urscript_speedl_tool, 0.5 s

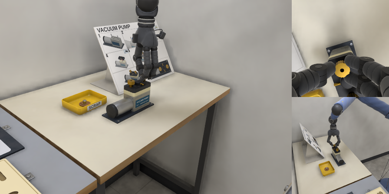R 7 317 894, 0 100 0, 49 0 -87, 13, tips 0 -19 176, 15 16 177, -15 17 178. Base. Camera 444, 2 42 91, 100 -5 0

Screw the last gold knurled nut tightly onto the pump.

speedl(in_tool([0.004, 0.003, -0.001, 0.01, 0.00, 1.81]), a=5)
rq_move(255)
set_thumb([0.000, 0.000, 0.000])
set_index([0.000, 0.002, 0.002])
set_middle([0.000, -0.003, 0.000])
set_base([0.000, 0.000, 0.000])
